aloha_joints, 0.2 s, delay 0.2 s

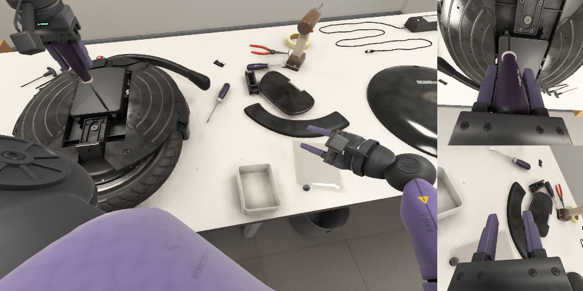R joints 41 18 -44 70 -88 50 -115, 435 39 172, 23 87 -43, 71 15 68, 30. L joints 41 107 -43 87 -77 86 -152, 231 477 305, 0 0 -100, -67 74 0, 32. Torso joints 421. Camera 92 44 570, 45 31 -84, 58 -82 0
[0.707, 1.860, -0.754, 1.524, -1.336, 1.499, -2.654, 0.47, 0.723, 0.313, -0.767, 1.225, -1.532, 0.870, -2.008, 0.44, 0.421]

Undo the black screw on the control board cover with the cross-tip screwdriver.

[0.698, 1.840, -0.753, 1.513, -1.349, 1.490, -2.650, 0.02, 0.724, 0.312, -0.766, 1.224, -1.531, 0.870, -2.009, 0.44, 0.421]
